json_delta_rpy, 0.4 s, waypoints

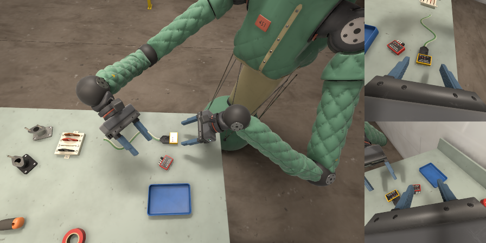R 845 2 161, -6 83 -55, 91 27 31, 60. L 684 38 64, 57 -55 -61, -69 -72 0, 78. Camera 891 217 660, -35 -33 -88, -72 69 3

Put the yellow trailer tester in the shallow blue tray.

{"right": {"position": {"x": 0.0, "y": 0.1, "z": 0.3}}, "left": {"position": {"x": 30.8, "y": -30.4, "z": -46.2}}}
